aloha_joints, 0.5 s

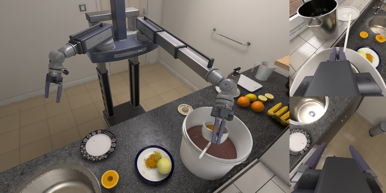R joints 56 4 9 0 -59 0, 350 -614 233, 29 -42 -86, -83 -56 0, 80. L joints -5 231 237 43 -56 -60, 1034 -56 293, 50 -62 -61, -78 -63 0, 9. Torso joints 849. Camera 1210 -509 870, -64 39 -66, 50 87 2
[-0.090, 0.231, 0.237, 0.756, -0.985, -1.043, 0.11, 0.978, 0.004, 0.009, 0.003, -1.033, -0.005, 1.00, 0.849]

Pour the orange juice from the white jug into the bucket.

[-0.080, 0.227, 0.233, 0.835, -0.965, -1.086, 0.00, 0.979, 0.004, 0.008, 0.004, -1.033, -0.005, 1.00, 0.849]
